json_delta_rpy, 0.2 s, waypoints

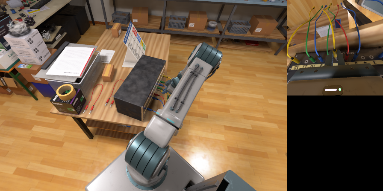R 350 -476 812, 45 18 -87, -39 92 -1, 12. Base. Head -44 52. Camera -23 97 1615, 44 -43 -79, -70 -72 0

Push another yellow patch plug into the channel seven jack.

{"arm": {"position": {"x": 0.0, "y": -1.3, "z": -0.8}, "grip": 0.00}, "base": {"forward": 0.1, "left": 0.0, "turn_left": 0.0}}
